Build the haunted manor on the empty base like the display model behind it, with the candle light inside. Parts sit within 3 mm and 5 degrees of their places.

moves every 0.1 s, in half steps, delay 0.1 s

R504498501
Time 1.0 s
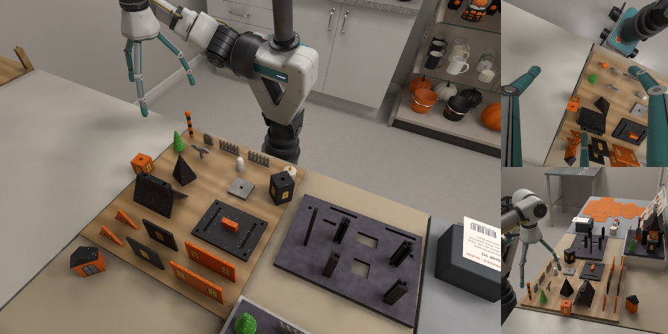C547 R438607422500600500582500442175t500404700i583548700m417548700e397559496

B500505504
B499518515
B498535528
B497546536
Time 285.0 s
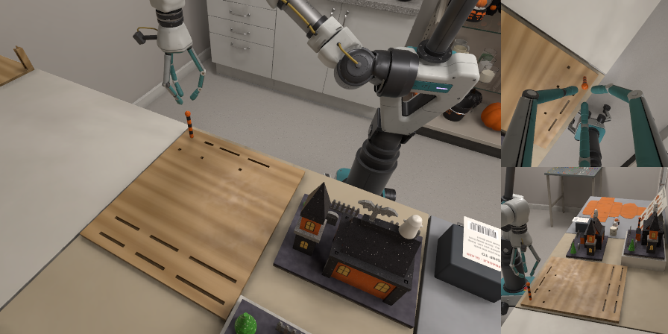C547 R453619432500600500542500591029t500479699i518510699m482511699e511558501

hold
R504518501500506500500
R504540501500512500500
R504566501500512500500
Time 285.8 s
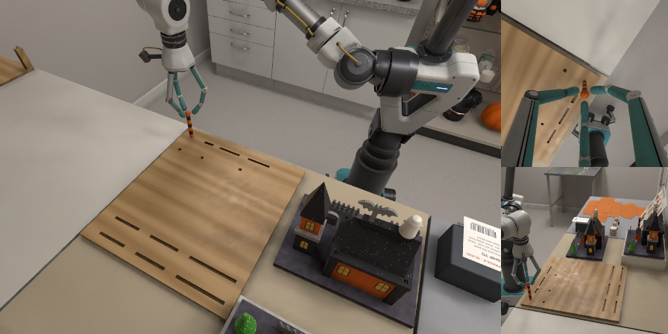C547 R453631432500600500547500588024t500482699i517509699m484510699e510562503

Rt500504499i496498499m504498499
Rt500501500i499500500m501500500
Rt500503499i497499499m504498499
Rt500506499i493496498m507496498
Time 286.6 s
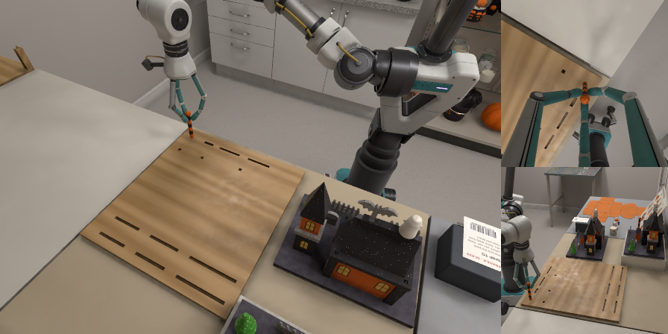C547 R454637432500600500547500588011t500489700i511506699m490506700e509563503

Rt500508498i491495497m509495497
hold
Rt500506499
hold
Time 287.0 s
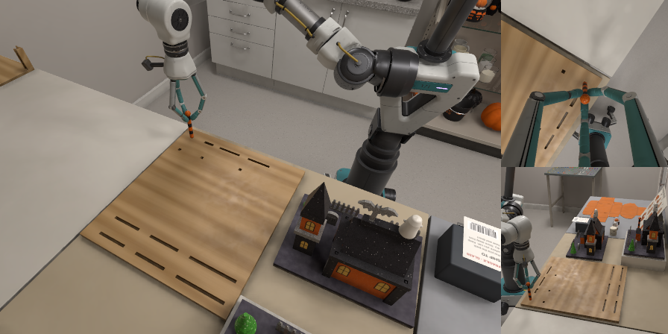C547 R453637432500600500547500588008t500490699i510506699m491505699e509563503

Ri492495497m508495497
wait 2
R502482501
R502464501
R502440501
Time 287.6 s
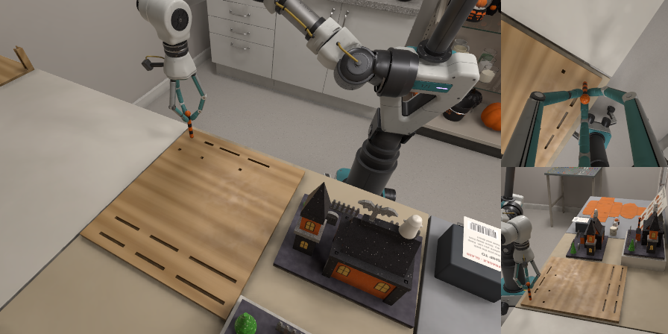C547 R453637432500600500547500588008t500490699i510506699m491505699e509563503

R502428501
R502430501
R502440501
R502460501
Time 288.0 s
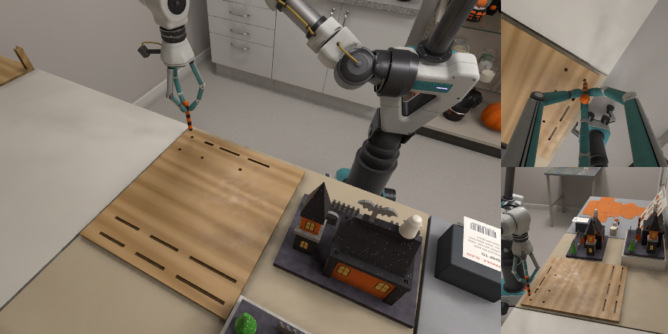C547 R453627432500600500547500588008t500490699i510506699m491505699e510560502

R502478501
hold
hold
hold
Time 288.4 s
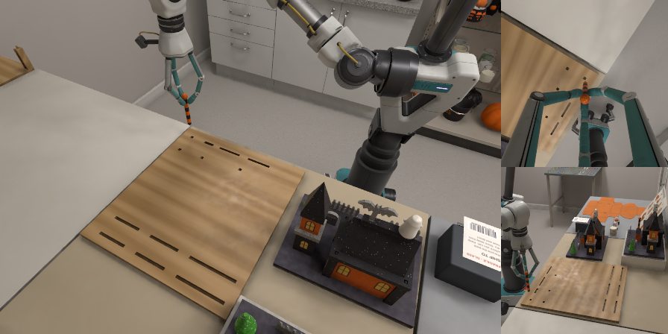C547 R453622432500600500547500588008t500490699i510506699m491505699e511559501

B502504500
B508513500
B516526500
B524538500
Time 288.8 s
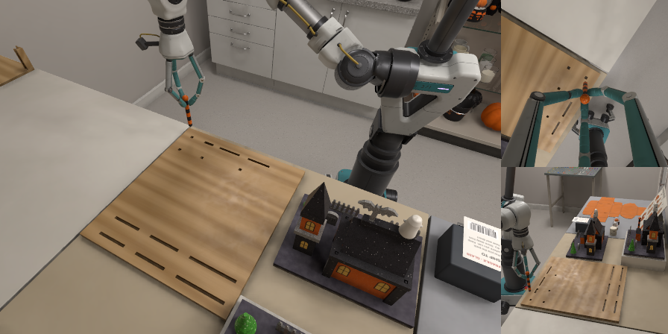C547 R455623430501600500547500588008t500490699i510506699m491505699e513558499

B529547500
B532550500
B531549500
B528543500
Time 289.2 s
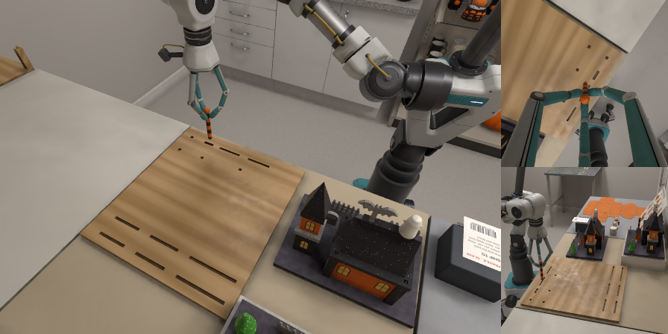C547 R473621412500600500547500588008t500490699i510506699m491505699e529558485

B522533500
B514520500
Rt500506498m508496498 B505508500
hold
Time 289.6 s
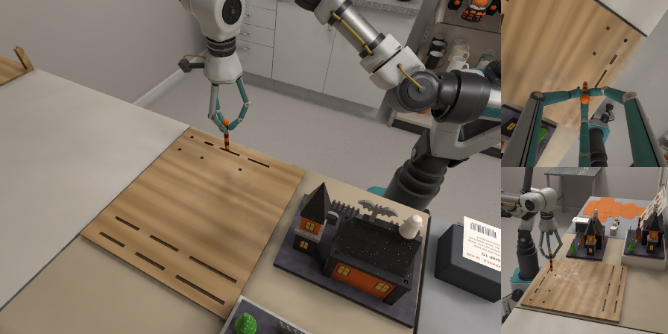C547 R484621401500600500547500588008t500490699i510506699m491505699e540559472

hold
hold
hold
hold
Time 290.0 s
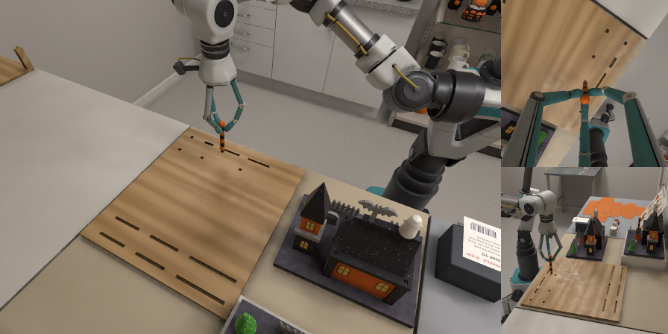C547 R481623402501600500547500588008t500490699i510506699m491505699e539559471

hold
hold
hold
hold
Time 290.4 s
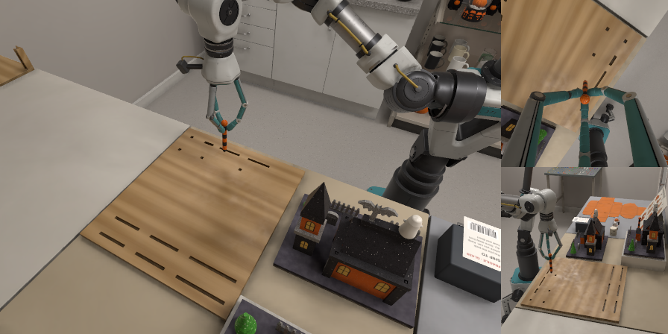C547 R483622402500600500547500588008t500490699i510506699m491505699e541558472

R515482488
R530468472
R556460444m509496497
R576464425
R591470411
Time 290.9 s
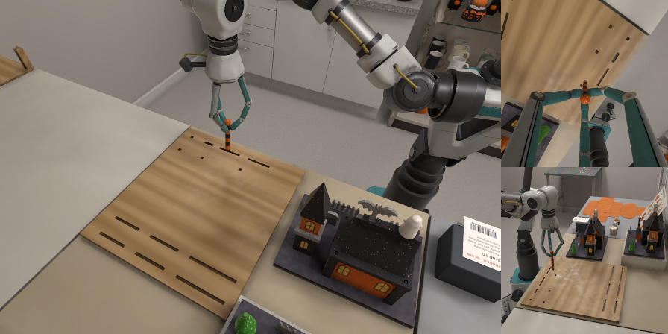C547 R487618398500600500547500588008t500490699i510506699m492505699e541556470

R597474405
R602476406498498500500
R604476407
R607476411498498499500
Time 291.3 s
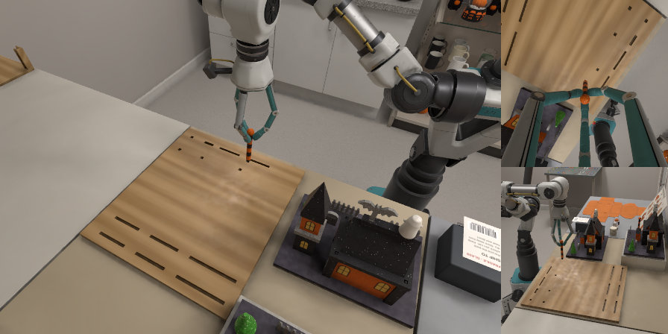C547 R502614383499600501547500588008t500490699i510506699m492506699e541551464

R610476414
R611478416
R613478417e489480443
R614476421e491482440
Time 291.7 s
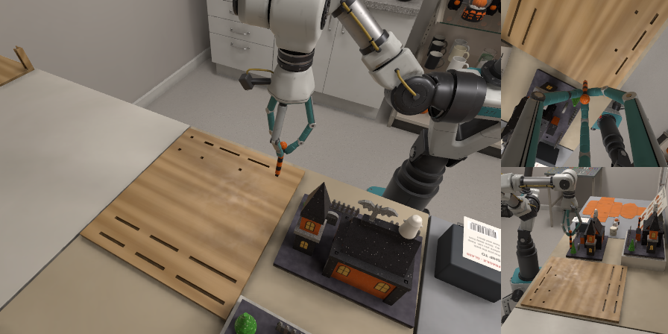C547 R519611368500600500546500589008t500490699i510506699m492506699e542545455

R616476423498498499500e486488438
R616476427i492496498m508495496e489488433
R620476428e484494430
R621478432e494486427
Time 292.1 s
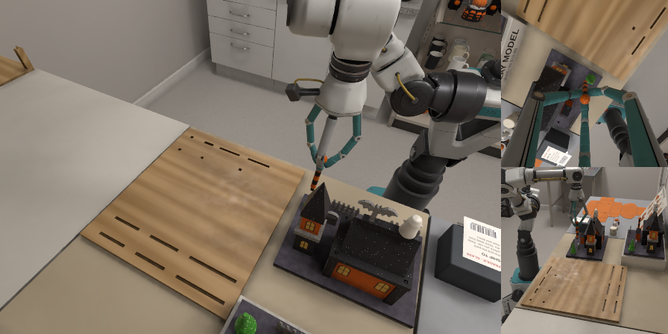C547 R538607355499600500546500589008t500490699i510506699m492505699e542541445

R623478433e494490421
R624476437e495492417
R625476439498498499500e497494414
R626478443e498496410
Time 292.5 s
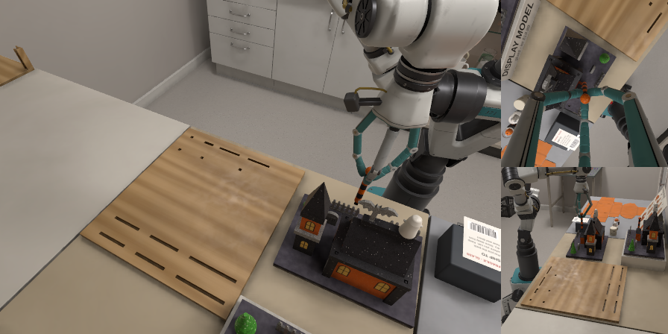C547 R559604343499600500545501589008t500490699i510506699m492505699e542538432

R627482447e498502403
R624502452e496508404
R613532457e495516406
R589570467e491520424
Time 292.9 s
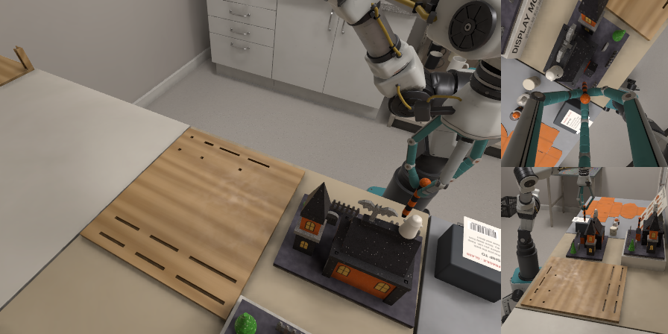C547 R579601334499600499545501590008t500490699i510506699m492505699e543536416

R563600480e485524442
R536620489e481528457
R522622496e479530466
R512606499
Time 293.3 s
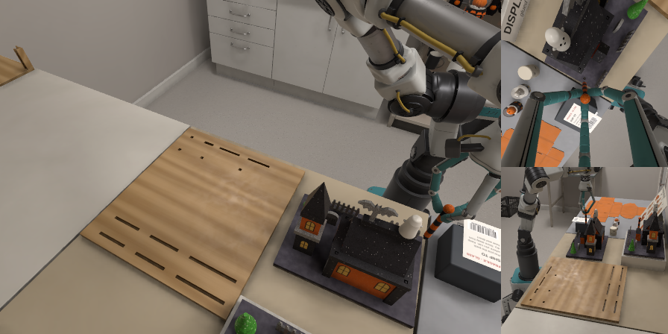C547 R591613329499600499545501589008t500490699i510506699m492505699e542539405

R506580500t500505498i491496497m508496497
R502546501
hold
R502504501
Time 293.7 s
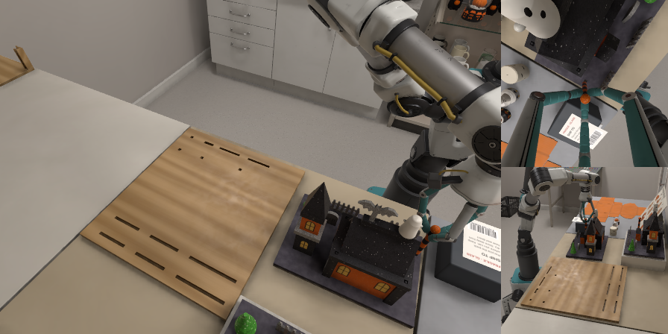C547 R593631329500600499545501590008t500490699i510506699m492505699e541542401

hold
hold
R502498501502498500500
R502500501506498500500e492514484
R502504501e488520478
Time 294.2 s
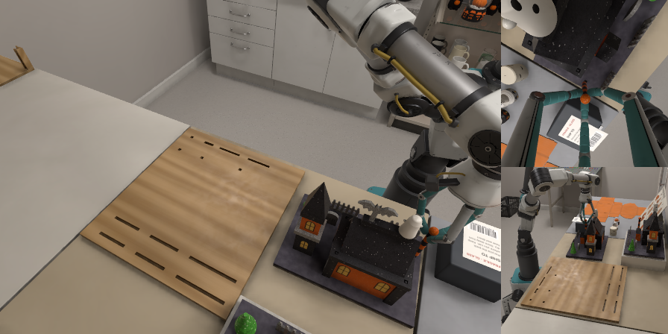C547 R593632329500600499545501590008t500490699i510506699m492505699e540542400

R502506501506500500500e484524479
R502508501e485522483
R502510501
R504512501
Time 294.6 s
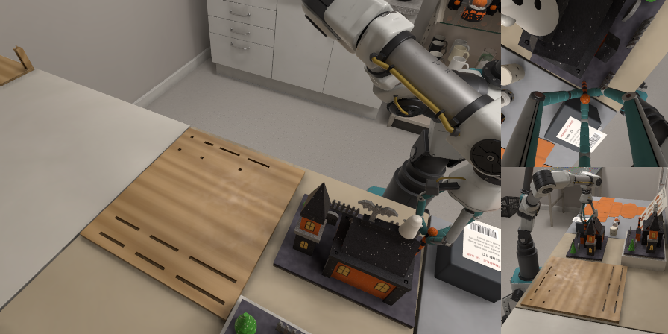C547 R592633329500600503544498590008t500490699i510506699m492505699e539545397

R504514501
R502514501
R502512501
hold
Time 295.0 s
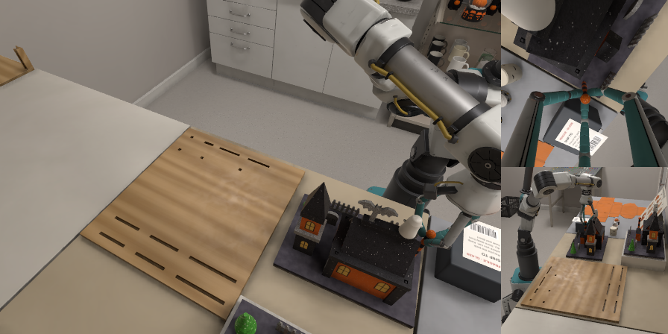C547 R593636329500600503544497590008t500490699i510506699m492505699e538546396

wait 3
Ri490495496
R502500501
hold
R500500502
hold
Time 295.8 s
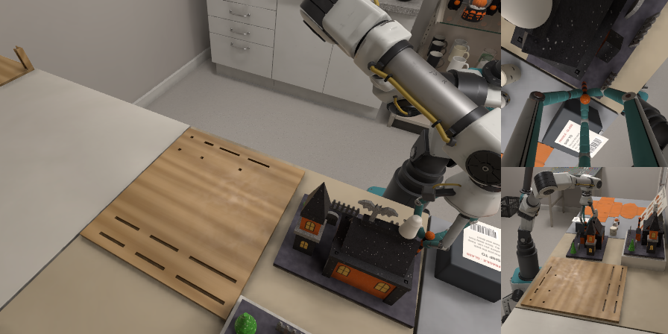C547 R593637329500600503544497590008t500490699i510506699m491505699e538546396

hold
R502500501
hold
Rt500503499i494497498m506497498
Rt500501500i498499500m502499500
Rt500499500i501500500m499500500
Rt500499500i501501500m499501500
Rt500498500i502501500m498501500
Rt500497500i502501500m498501500
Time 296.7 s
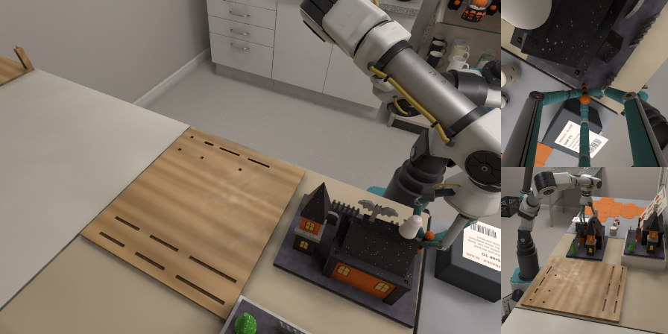C547 R593637329500600503544497590011t500489699i511507699m490506699e538546396

Rt500494500i505503500m494503500
Rt500494500m494503500
Rt500495500
hold
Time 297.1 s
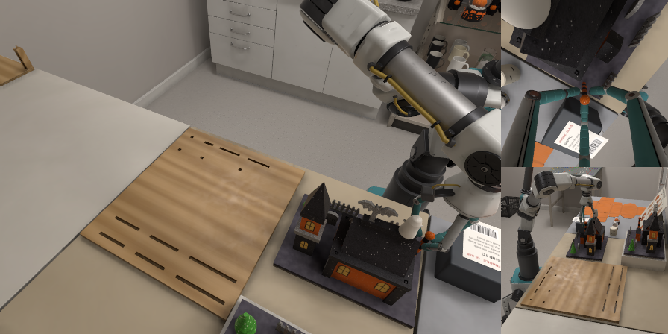C547 R593637329500600503544497590022t500483699i515509699m485509699e538546396

Ri501500500
hold
hold
hold
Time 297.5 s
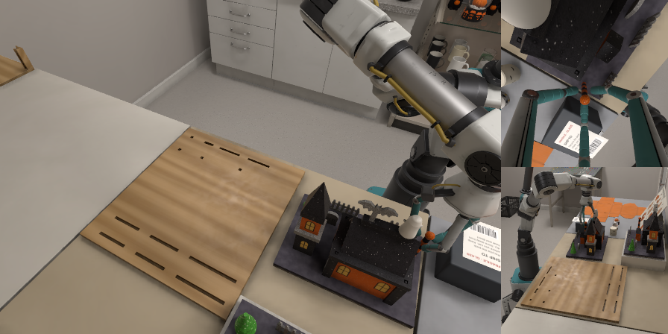C547 R593637329500600503544497590026t500480699i517510699m483509699e538546396

R502484501
R502466501
R502446501
R501434504t500497500i503502500m497502500
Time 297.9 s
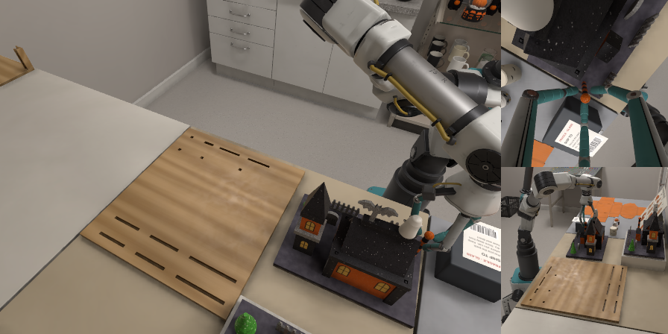C547 R593635329500600503544497590026t500480699i517510699m483509699e538546396

R491424515t500491500i508505500m492505500
R478418528498500500500t500488500i510506500m489506500
R462410545m492505500e475510564
R451406558i504502500e467518574
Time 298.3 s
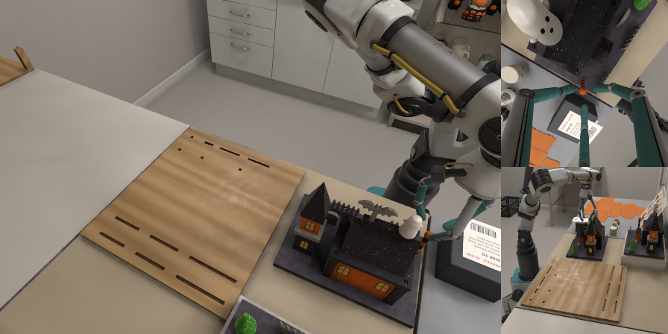C547 R591624331500600502544498590043t500472699i524514699m476514699e539543402

R442404564
R439404567
R437404570499500502500
R438406572
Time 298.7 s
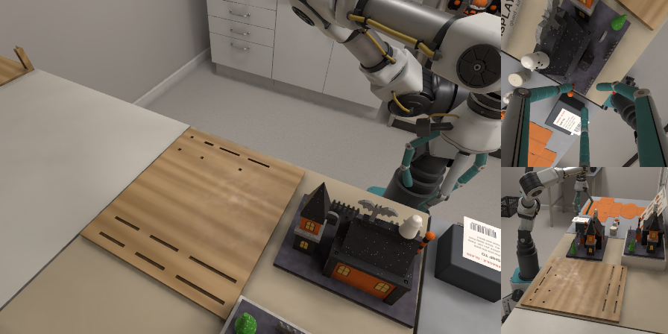C547 R582608340501600501544499590052t500468699i528516699m472516700e534546415

R438408572
R440414571e490514567
R446430563500500500500e500506564
R458450552e507500558
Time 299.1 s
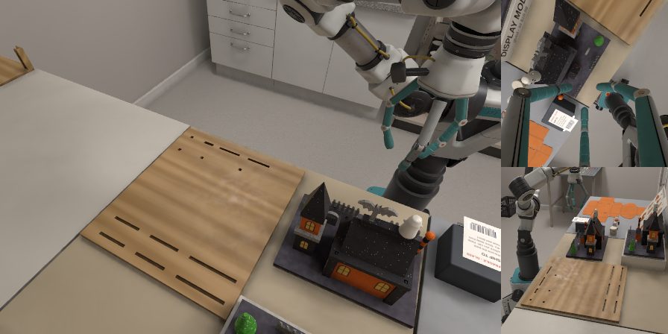C547 R570593352500600500544500590052t500468699i528516699m472516700e531549426

R475472533e506500538
R489486515
hold
hold
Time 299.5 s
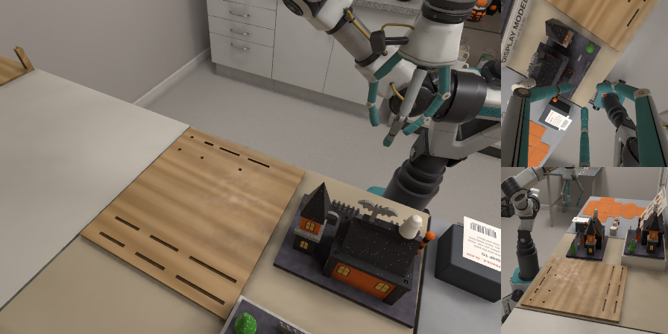C547 R564587358501600500544500590052t500468699i528516699m472516700e532549434

hold
hold
R502498501
hold
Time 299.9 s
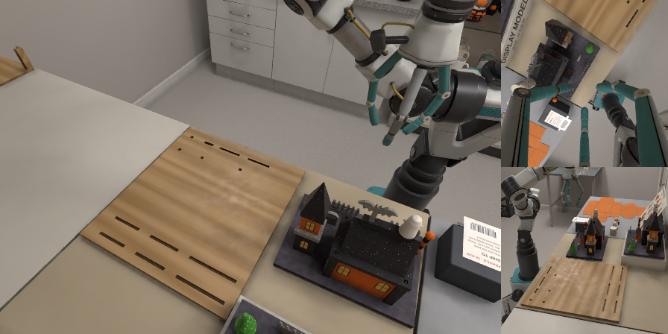C547 R564587358500600500544500590052t500468699i528516699m472516700e532548434

hold
hold
hold
hold
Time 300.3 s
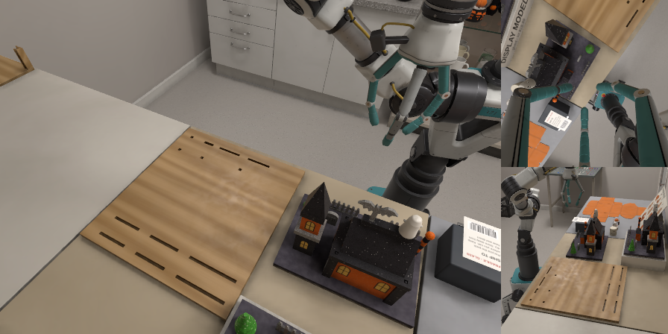C547 R564587358500600500544500590052t500468699i528516699m472516700e532548434

done
